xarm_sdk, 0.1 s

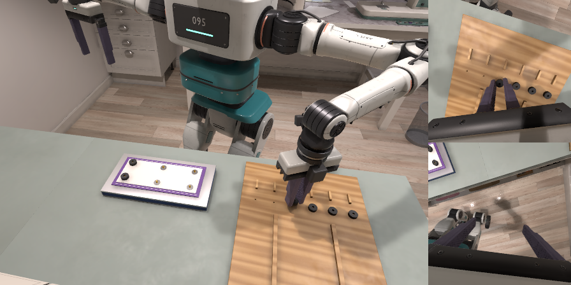R 299 -329 230, 0 0 -100, 0 -100 0, 128. L 331 433 39, 0 0 -100, -75 66 0, 20. Base. Camera 766 479 587, -61 -42 -67, -57 82 0
right.set_servo_cartesian([299.3, -329.3, 229.8, -180.0, 0.0, -0.1])
right.set_gripper_position(850)
left.set_servo_cartesian([331.0, 432.9, 39.1, -180.0, -0.2, -131.4])
left.set_gripper_position(132)
base.move(0.0, 0.0, 0.0)

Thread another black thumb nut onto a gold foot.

right.set_servo_cartesian([299.4, -329.5, 229.6, -180.0, 0.0, -0.1])
left.set_servo_cartesian([338.1, 419.1, 67.0, -180.0, -0.2, -114.4])
left.set_gripper_position(0)
base.move(-0.2, 0.0, 0.0)
